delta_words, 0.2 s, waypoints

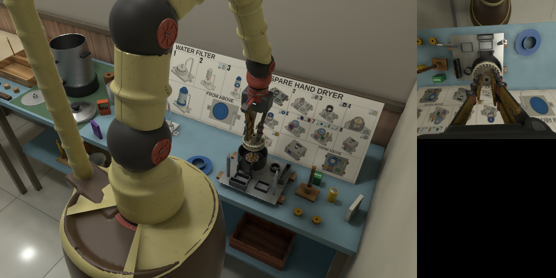R 143 793 902, 1 100 0, -87 0 50, 19. Base. Camera 969, -1 67 74, 100 2 0

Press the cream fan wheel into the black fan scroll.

R down 21 away 1 tipaway 0 close 10
